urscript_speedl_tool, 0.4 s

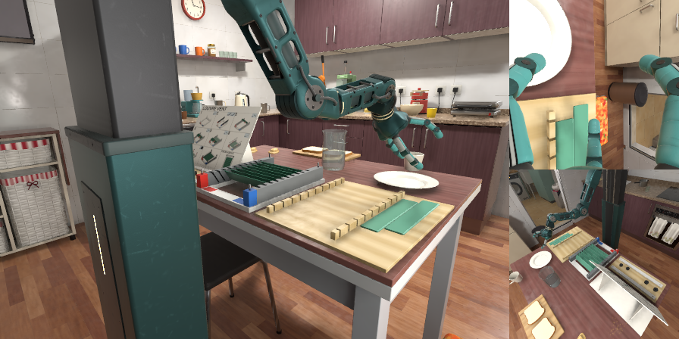R 480 179 829, 73 67 -7, 23 -35 -91, 120, tips 0 -70 154, 58 33 154, -59 34 155. Base. Camera 322, -1 26 97, 100 2 0

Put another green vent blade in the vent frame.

speedl(in_tool([-0.102, -0.053, 0.091, 0.14, 0.02, 0.17]), a=5)
rq_move(89)
set_thumb([0.000, 0.014, -0.002])
set_index([-0.011, -0.008, -0.002])
set_middle([0.009, -0.004, -0.002])
set_base([0.000, 0.000, 0.000])
